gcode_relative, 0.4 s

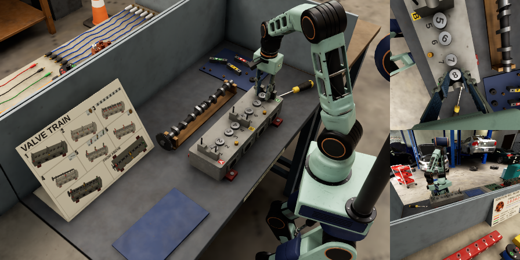R 318 -301 124, -1 1 -100, 95 -30 -1, 32. Base. Camera 168 913 1140, 24 -66 -72, -94 -34 0

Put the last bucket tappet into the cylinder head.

G91 G1 X-0.2 Y0.0 Z-8.3 A0.0 B0.0 C0.0 S23.5
